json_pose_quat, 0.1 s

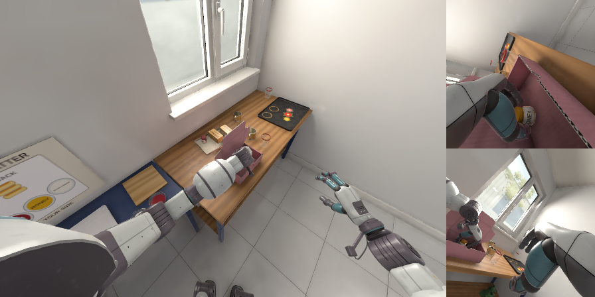R 488 -346 219, 70 26 -67, 60 31 74, 74, tips 21 11 153, 30 105 155, 6 105 154. L 721 30 46, 26 46 -85, -87 50 0, 54, tips 21 -21 153, 30 -95 155, 6 -95 155. Base. Head 11 48. Camera 124 14 803, 65 12 -75, 18 -98 0
{"right": {"position": [0.488, -0.346, 0.219], "rotation": [0.246, 0.491, 0.770, 0.324], "gripper": 0.074, "thumb": [0.021, 0.011, 0.153], "index": [0.030, 0.105, 0.155], "middle": [0.006, 0.105, 0.154]}, "left": {"position": [0.721, 0.030, 0.046], "rotation": [0.237, -0.480, 0.833, 0.137], "gripper": 0.054, "thumb": [0.021, -0.021, 0.153], "index": [0.030, -0.095, 0.155], "middle": [0.006, -0.095, 0.155]}, "base": [0.000, 0.000, 0.000], "head": [0.184, 0.844]}

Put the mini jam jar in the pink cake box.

{"right": {"middle": [0.006, 0.105, 0.155]}, "left": {"position": [0.721, 0.030, 0.054], "index": [0.030, -0.096, 0.155]}}
